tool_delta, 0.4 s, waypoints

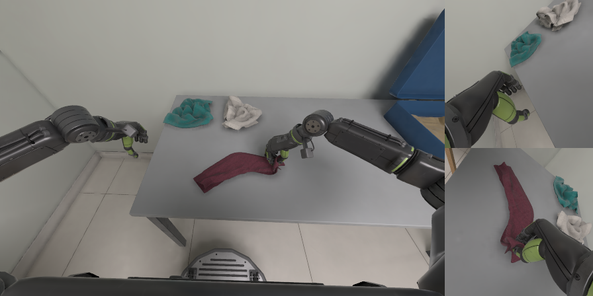R 211 523 366, 19 98 -7, -91 20 36, 0, tips 17 42 123, 21 57 126, 4 55 124, -13 51 121, -27 53 109. L -290 433 367, 0 100 0, -11 0 -99, 51, tips 15 -14 124, 21 -80 125, 4 -80 125, -13 -80 122, -28 -83 110. Base. Head 1 50. Camera 1332, 0 77 64, 100 0 0

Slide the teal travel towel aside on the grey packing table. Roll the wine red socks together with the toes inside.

R501507494524498493500t500517493i500488495m500497499r500500500l500500500 L500500500500500499501t500500500i500501500m500500500r500500500l500500500 B500500500
